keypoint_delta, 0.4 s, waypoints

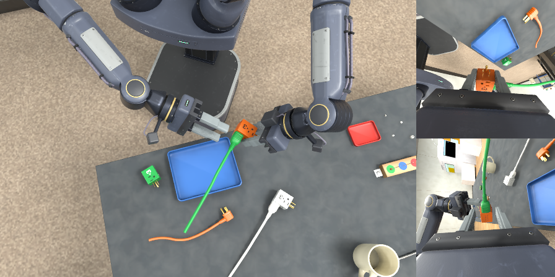R 22 716 234, 89 31 -33, -36 92 -11, 46. L 104 747 235, -61 79 6, -44 -26 -86, 39. Camera 936, -1 96 29, 100 1 0

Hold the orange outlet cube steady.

R506502498500499499500499499 L495497501501500511494496493
